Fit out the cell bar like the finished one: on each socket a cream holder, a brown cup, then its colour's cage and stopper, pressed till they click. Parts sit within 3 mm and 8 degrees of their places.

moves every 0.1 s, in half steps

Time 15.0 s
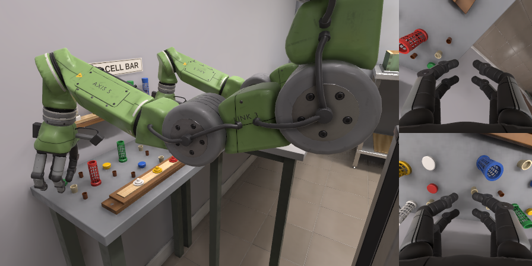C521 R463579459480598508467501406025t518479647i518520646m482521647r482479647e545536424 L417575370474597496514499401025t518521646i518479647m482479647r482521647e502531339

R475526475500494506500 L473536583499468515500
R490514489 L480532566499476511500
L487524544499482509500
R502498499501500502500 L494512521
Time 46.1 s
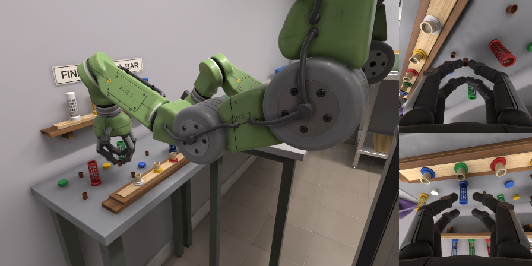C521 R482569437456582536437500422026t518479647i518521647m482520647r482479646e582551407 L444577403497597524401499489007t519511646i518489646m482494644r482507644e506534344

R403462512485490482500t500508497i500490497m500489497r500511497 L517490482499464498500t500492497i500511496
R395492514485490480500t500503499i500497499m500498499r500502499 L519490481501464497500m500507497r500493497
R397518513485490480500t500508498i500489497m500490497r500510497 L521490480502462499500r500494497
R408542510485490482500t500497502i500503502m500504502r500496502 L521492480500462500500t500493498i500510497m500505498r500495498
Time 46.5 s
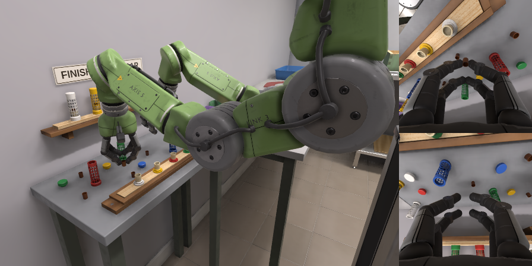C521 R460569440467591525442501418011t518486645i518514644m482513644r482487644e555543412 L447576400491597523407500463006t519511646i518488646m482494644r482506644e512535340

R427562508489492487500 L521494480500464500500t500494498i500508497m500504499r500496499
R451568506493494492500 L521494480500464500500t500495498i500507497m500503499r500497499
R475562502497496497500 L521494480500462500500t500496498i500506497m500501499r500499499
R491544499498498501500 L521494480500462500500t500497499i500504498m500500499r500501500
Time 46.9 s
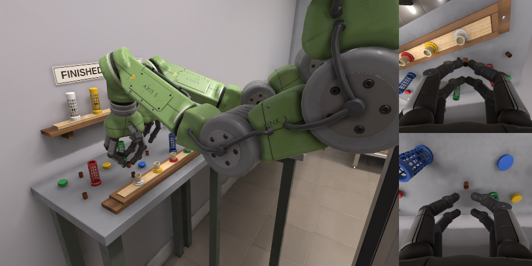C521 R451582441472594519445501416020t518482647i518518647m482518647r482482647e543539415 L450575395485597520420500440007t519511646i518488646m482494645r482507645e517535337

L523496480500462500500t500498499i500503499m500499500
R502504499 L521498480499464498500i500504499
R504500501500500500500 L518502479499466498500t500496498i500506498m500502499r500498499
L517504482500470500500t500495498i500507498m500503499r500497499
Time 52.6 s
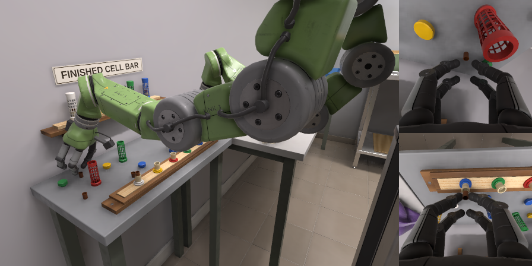C521 R497576452471594519445500416008t518489647i518513646m482508646r482491645e579549411 L408586404457590508482500402020t519518647i518482647m482482646r482518647e497532352

R501506497t500502499 L504520499t500497500i500503500m500502500r500497500
R501506497 L502510499t500495500i500505500m500505500r500495500
R502506499 Li500505500
R502506499t500504498i500494498m500498499r500502499 Lt500495500i500505500m500505500r500495500
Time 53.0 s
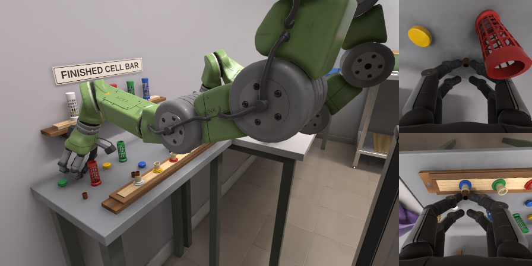C521 R497578452472594519446500416008t518488647i518513646m482509646r482490645e579549410 L408589404457590508482500402012t519514647i518486647m482485647r482514647e497533352

R502506499t500506498i500492497m500496498r500504498 Lt500497499i500505498m500504498r500495498
R502504499i500491497m500495498r500505498 Lt500489495i500517493m500516493r500484493
R502502499t500507497i500490496m500494498r500506498 Lt500484492i500524488m500523489r500477488
Rm500496498 Lm500519491
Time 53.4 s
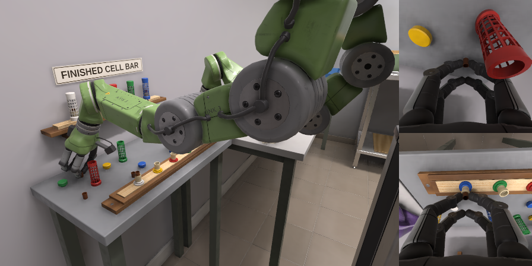C521 R497579452471594519446500416007t518489647i518512646m482506644r482493644e580549410 L408589404457590508482500402006t519511646i518489646m482494643r482505643e497533352

Rt500503498i500495498m500501500r500499500 Lt500485493r500484492
Rt500503499r500499501 Li500521490r500485493
Lt500486494i500520490m500514493r500486493
Rt500507498i500490497m500496499r500504499 Lm500513494
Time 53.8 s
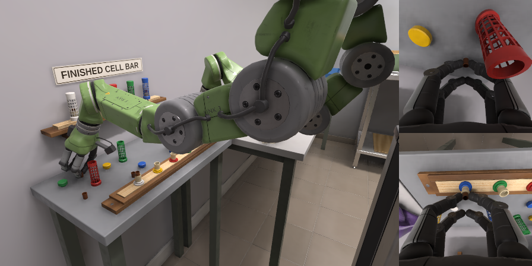C521 R497579452471594519446500416007t518489646i518512646m482507644r482492645e580549410 L408589404457590508482500402005t519511646i518490646m482494643r482505644e497533352

Rt500508497i500489496m500494498r500506497 Lt500487494i500519491r500487493
Rt500505498i500492497m500496499r500504498 L502494499t500488495i500517492m500511495r500488494
Rt500501499i500497499m500500499r500501500 L506474498t500489495i500516493r500489495
R500500500500498500500t500499500i500501500m500502500r500498501 L512450498500502500500m500510495r500490495
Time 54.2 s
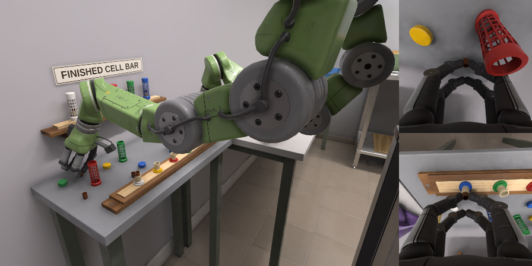C521 R497579452471594519446500416007t518489647i518512647m482506644r482493644e580549410 L409587404457590508482500402005t519511646i518490646m482494644r482505644e497533352

Rt500498500i500502500m500503500r500497501 L529426499500506500500i500515494m500509496
R501498497t500498500i500503500m500503500r500497500 L548414499500510500500t500490496r500491496
Rt500497500i500503500m500503500r500496500 L568414501500512500500i500514494
R501494497500498500500m500503501 L580422501499514498500m500508496r500492496
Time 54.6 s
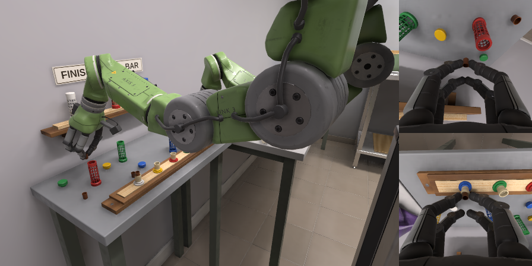C521 R497579452471594518446500416013t518486647i518515647m482510644r482490645e580549410 L417571404457590511476500403006t519511646i518489646m482494644r482505644e503531349

R497476499500500500500t500493500i500507500m500510502r500491501 L589430500499516498500t500491496m500508497
R487456498501502502500t500490500i500509500m500513502r500488501 L593438500499518498500i500513494m500507497r500493497
R459446491t500492500m500512501r500489501 L599450500499520498500i500512494m500506497
R429450484500502500500 L604460501499520498500t500492497i500512495m500506497r500494497
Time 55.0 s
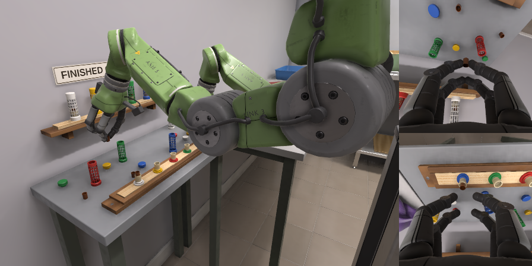C521 R493572452471594519446500416030t518477647i518523647m482521646r482479646e575547412 L436558405459590516464500407006t519511646i518489646m482494644r482505644e513531344

R411468481r500496501 L608474500499520498500
R411488481 L608490500499522498500
R432506485r500499500 L604518501499520498500
R454512488e478496503 L593546500499518498500i500511495e547530457
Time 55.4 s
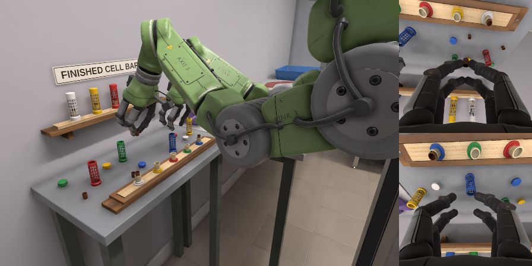C521 R476568448472594519445500416032t518476647i518525647m482524646r482476647e560543415 L457556405461590522451500413006t519512646i518489646m482493644r482505644e525533336

R479510494 L565572499499512498500
L538584500499508498500
R500500500 L517576501
R502502499 L506558500500502500500
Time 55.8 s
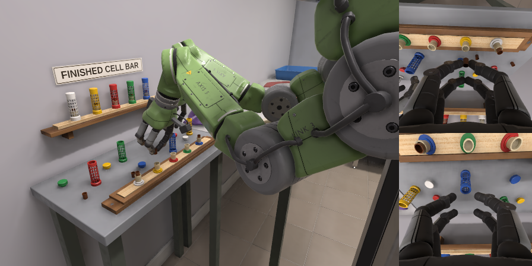C521 R473570448471594519445500416033t518476647i518525647m482524646r482476646e558542415 L466572405463590524446500416006t519512646i518489646m482493644r482505644e530539329

L502530499
L501510497
hold
hold
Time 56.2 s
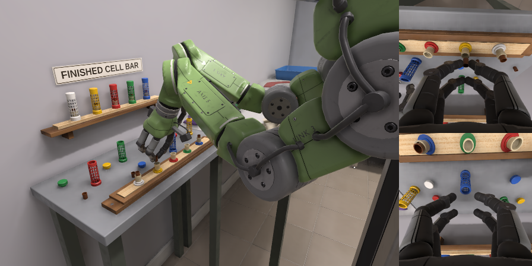C521 R473570447471594519445500416033t518476647i518525647m482524646r482476646e558542415 L466576405463590524445500416006t519512646i518489646m482493644r482505644e531540328

R501514497 L504500501
R501528497 L504504501
R501530497 L504506499
R502522499t500503500i500497500m500498500r500502500 L504508499
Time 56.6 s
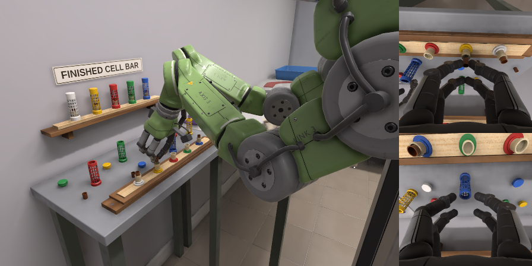C521 R473574447471594519445500416033t518476647i518525647m482524646r482476646e560544415 L467577405463590524445500416006t519512646i518489646m482493644r482505644e531540328

Rt500505500i500495500m500496500r500505500 L502508499
R504504499t500505500i500495500 L502506499
Rt500504500i500495500m500496500r500504500 L502506499
Rm500496500r500503500 L502506499
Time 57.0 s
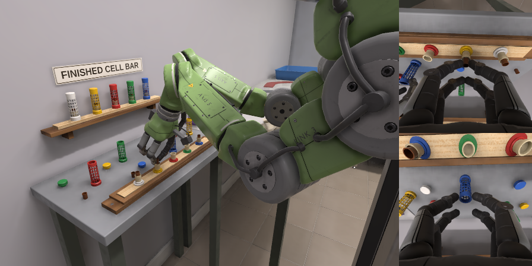C521 R473576447471594519445500416023t518481647i518520647m482520646r482480646e560545415 L467578405463590524445500416006t519512646i518489646m482493644r482505644e531541328

Rt500507498i500491497m500492498r500509497 L502506499
Rt500514494i500481492m500483493r500518493
Rt500517493i500477490m500479491r500522491
Rt500513495i500481492m500488495r500512495
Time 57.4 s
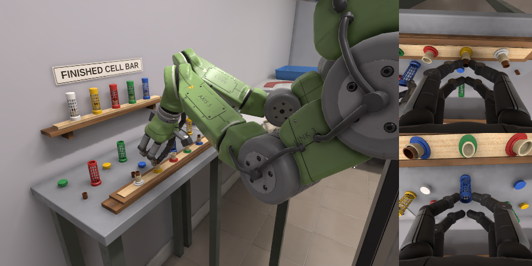C521 R473576447471594519445500416017t518484646i518517646m482507641r482494642e560545415 L467579405463590524445500416006t519512646i518489646m482493644r482505644e531541328

Rt500510496i500484494m500497499r500503499
Rt500507498i500488496m500501501r500499501
Rt500505498i500491497m500504502r500496502
Rt500504499i500493498m500506502r500495502
